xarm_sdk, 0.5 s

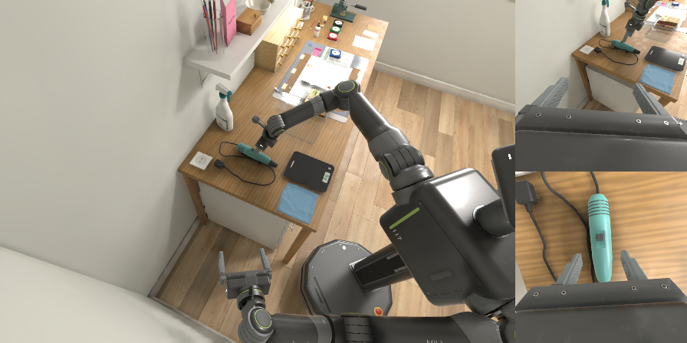R 343 -671 857, 20 -23 -95, -77 -63 -1, 64. L 599 -178 1072, -14 -88 -45, -97 22 -14, 110. Camera 664 -6 1848, -23 -47 -85, -94 35 6
right.set_servo_cartesian([343.2, -670.9, 856.7, -179.6, -17.9, -50.9])
right.set_gripper_position(495)
left.set_servo_cartesian([599.4, -178.0, 1072.1, -163.2, -62.0, -118.0])
left.set_gripper_position(848)

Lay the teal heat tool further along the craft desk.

right.set_servo_cartesian([356.3, -700.0, 831.8, -171.2, -16.1, -53.7])
left.set_servo_cartesian([598.8, -178.1, 1072.3, -163.2, -62.0, -118.0])
